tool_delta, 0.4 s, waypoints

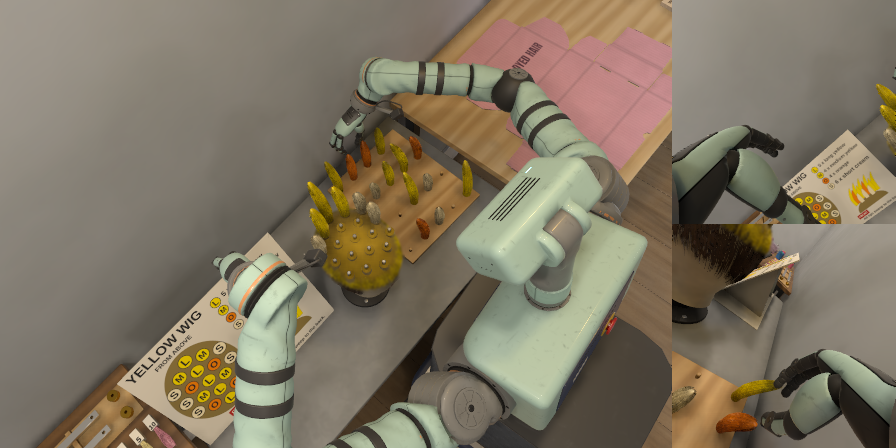R -102 1130 721, -3 100 -3, -88 -4 -48, 28, tips 12 19 104, 20 60 105, 5 60 106. L -217 762 251, 0 100 0, 79 0 -61, 81, tips 13 10 103, 18 -89 104, 3 -90 105. Base. Camera 1302, -11 91 41, 99 12 0

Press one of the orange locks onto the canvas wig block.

R482501526500499501500t500500500i500500500m500500500 L500500500 B500500500
